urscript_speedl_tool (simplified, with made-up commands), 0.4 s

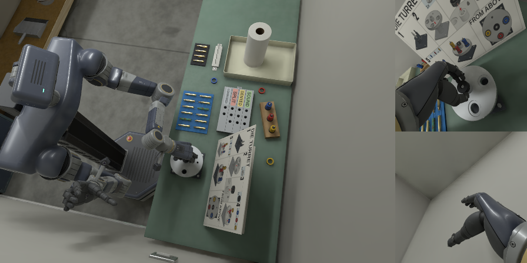R -324 714 62, 76 -50 -41, -52 -85 9, 96, tips 15 -12 123, 21 106 124, 4 106 125, -13 107 122, -28 104 102. L -126 1171 283, 0 100 0, -99 0 13, 33, tips 15 -23 124, 24 -71 125, 6 -70 125, -10 -40 65, -21 -39 59. Base. Camera 1271, -6 94 34, 100 6 0

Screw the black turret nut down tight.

right: speedl(in_tool([0.000, 0.000, 0.000, 0.00, 0.00, 0.00]), a=5)
right: rq_move(0)
right: set_thumb([0.000, 0.000, 0.000])
right: set_index([0.000, 0.000, 0.000])
right: set_middle([0.000, 0.000, 0.000])
right: set_ring([0.000, 0.000, 0.000])
right: set_little([0.000, 0.000, 0.000])
left: speedl(in_tool([0.000, 0.000, 0.001, 0.00, 0.00, 0.96]), a=5)
left: rq_move(223)
left: set_thumb([0.006, -0.057, -0.019])
left: set_index([-0.005, 0.025, -0.006])
left: set_middle([0.000, 0.023, -0.010])
left: set_ring([0.000, 0.000, -0.008])
left: set_little([0.002, 0.001, -0.005])
set_base([0.000, 0.000, 0.000])
